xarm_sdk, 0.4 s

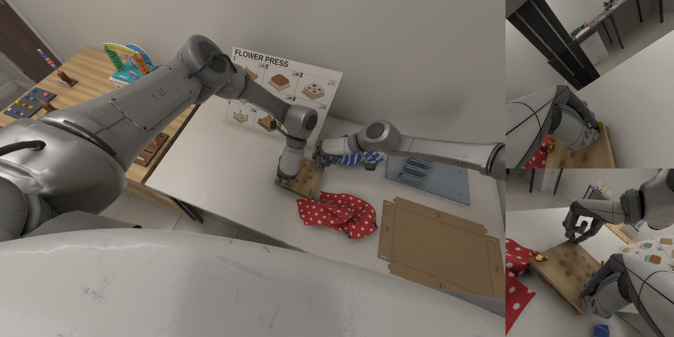R 545 -173 53, 0 0 -100, 12 99 0, 0, tips 18 44 133, 26 54 135, 7 57 134, -11 47 60. L 460 -29 52, 0 0 -100, 100 -7 0, 0, tips 17 -41 134, 25 -59 135, 7 -53 132, -11 -46 61. Base. Camera 120 11 735, 46 9 -88, 19 -98 0
right.set_servo_cartesian([545.5, -173.4, 52.5, 179.9, 0.2, 173.3])
right.set_gripper_position(0)
right.move_thumb(17.6, 44.2, 133.1)
right.move_index(25.7, 54.5, 135.0)
right.move_middle(6.9, 57.3, 134.5)
right.move_ring(-11.3, 46.7, 60.2)
left.set_servo_cartesian([459.7, -29.4, 51.8, 180.0, -0.1, 86.2])
left.set_gripper_position(0)
left.move_thumb(17.0, -41.0, 134.2)
left.move_index(24.9, -59.2, 134.7)
left.move_middle(7.0, -53.4, 132.4)
left.move_ring(-10.7, -46.0, 60.8)
base.move(0.0, 0.0, 0.0)

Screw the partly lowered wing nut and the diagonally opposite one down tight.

right.set_servo_cartesian([545.6, -175.1, 64.2, 179.8, 0.0, 176.8])
right.move_thumb(17.0, 40.7, 132.5)
right.move_index(26.5, 56.6, 134.0)
right.move_middle(6.9, 61.6, 134.5)
right.move_ring(-11.3, 46.8, 60.1)
left.set_servo_cartesian([461.3, -28.7, 64.0, 180.0, 0.0, 96.6])
left.set_gripper_position(45)
left.move_thumb(16.7, -37.9, 133.9)
left.move_index(25.4, -68.9, 136.0)
left.move_middle(6.0, -53.6, 130.5)
left.move_ring(-10.8, -45.6, 61.4)
base.move(0.1, 0.0, 0.0)
